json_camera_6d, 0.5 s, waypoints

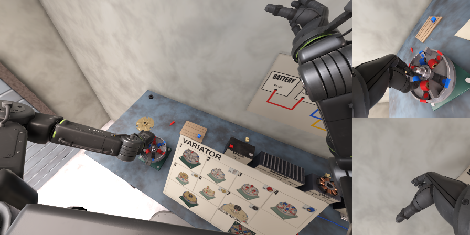R 239 -249 306, -51 -77 39, 86 -43 29, 81, tips 13 -10 103, 18 89 104, 3 90 105, -11 90 102, -24 88 86. L -129 126 654, -17 51 84, -48 71 -52, 9, tips 12 -24 104, 13 -53 105, 5 -38 53, -8 -36 47, -18 -33 43. Base. Camera 673, 0 -62 -78
{"right": {"position": [0.239, -0.249, 0.306], "rotation": [0.056, -0.480, -0.875, 0.857, -0.427, 0.289], "gripper": 0.081, "thumb": [0.013, -0.010, 0.103], "index": [0.018, 0.089, 0.104], "middle": [0.003, 0.090, 0.105], "ring": [-0.011, 0.090, 0.102], "little": [-0.024, 0.088, 0.086]}, "left": {"position": [-0.129, 0.126, 0.654], "rotation": [0.862, 0.490, -0.126, -0.478, 0.707, -0.521], "gripper": 0.009, "thumb": [0.012, -0.024, 0.104], "index": [0.013, -0.053, 0.105], "middle": [0.005, -0.038, 0.053], "ring": [-0.008, -0.036, 0.047], "little": [-0.018, -0.033, 0.043]}, "base": [0.000, 0.000, 0.000]}

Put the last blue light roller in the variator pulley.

{"right": {"position": [0.239, -0.249, 0.306], "rotation": [0.055, -0.480, -0.876, 0.857, -0.428, 0.288], "gripper": 0.081, "thumb": [0.013, -0.010, 0.103], "index": [0.018, 0.089, 0.104], "middle": [0.003, 0.090, 0.105], "ring": [-0.011, 0.090, 0.102], "little": [-0.024, 0.088, 0.086]}, "left": {"position": [-0.116, -0.035, 0.546], "rotation": [0.878, 0.441, -0.183, -0.478, 0.809, -0.342], "gripper": 0.013, "thumb": [0.012, -0.021, 0.104], "index": [0.012, -0.058, 0.105], "middle": [0.005, -0.036, 0.061], "ring": [-0.008, -0.034, 0.054], "little": [-0.018, -0.033, 0.049]}, "base": [0.000, 0.000, 0.000]}
